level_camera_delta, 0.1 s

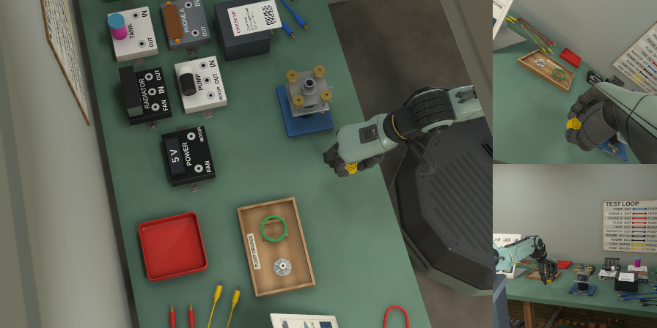R 245 1522 566, 0 100 0, -100 0 -7, 21, tips 19 38 148, 31 74 150, 8 82 150, -14 52 67. Base. Camera 1591, 1 94 35, 100 -1 0

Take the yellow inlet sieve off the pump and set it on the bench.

R508528488499500500485t503523492i498488496m500489497r500500500 B500500500
